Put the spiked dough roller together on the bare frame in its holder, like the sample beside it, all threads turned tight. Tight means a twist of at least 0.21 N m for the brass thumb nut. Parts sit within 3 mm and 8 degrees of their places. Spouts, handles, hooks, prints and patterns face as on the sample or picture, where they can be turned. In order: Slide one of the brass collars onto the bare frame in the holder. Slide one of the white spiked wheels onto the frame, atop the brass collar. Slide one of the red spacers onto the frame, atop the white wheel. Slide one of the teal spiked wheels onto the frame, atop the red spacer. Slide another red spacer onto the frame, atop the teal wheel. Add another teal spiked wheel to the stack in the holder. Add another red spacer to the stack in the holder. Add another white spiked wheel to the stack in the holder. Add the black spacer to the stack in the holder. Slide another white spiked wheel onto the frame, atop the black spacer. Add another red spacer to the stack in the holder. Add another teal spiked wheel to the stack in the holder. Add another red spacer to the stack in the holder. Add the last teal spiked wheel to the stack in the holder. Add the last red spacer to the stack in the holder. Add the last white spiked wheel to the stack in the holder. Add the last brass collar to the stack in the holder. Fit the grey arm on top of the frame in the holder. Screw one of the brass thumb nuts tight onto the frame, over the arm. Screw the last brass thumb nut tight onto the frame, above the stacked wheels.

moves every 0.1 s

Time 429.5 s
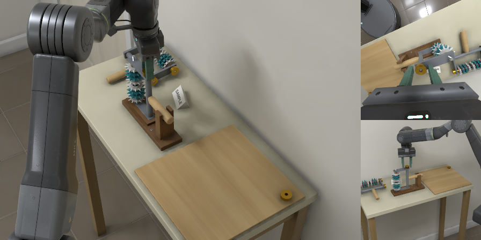C544 R479727535500600500462500592038e448637453

R500499498500446500500
R500499498499445500500
R500499499499445500500
R500500499500446500500
R500499499500446500500
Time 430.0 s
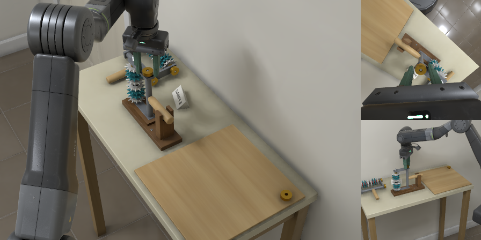C544 R479727535500600500401500515038e448637453

R501499499500445500500
R500499499500445500500
R500499498500446500500
R500499498500446500500
R500499499500446500500
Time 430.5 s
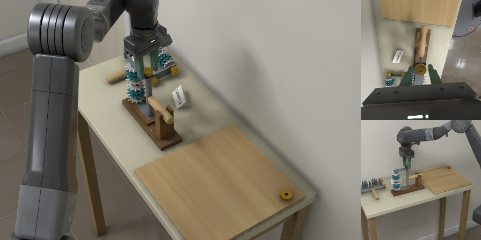C544 R479727535500600500436500423038e448637453

R500499499500446500500
R500499499500445501500
R500499498500445501500
R501499498501446500500
R500499498501446500500
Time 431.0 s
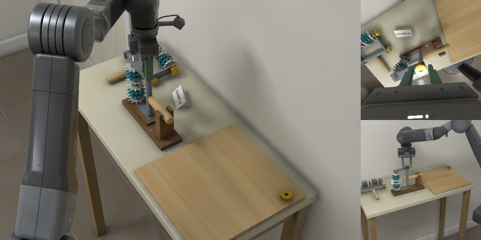C544 R479727535500600500533500406038e448637453

R500499499500445500500
R500499499500451500500
R500499499500462500500
R500499498500476500500
hold
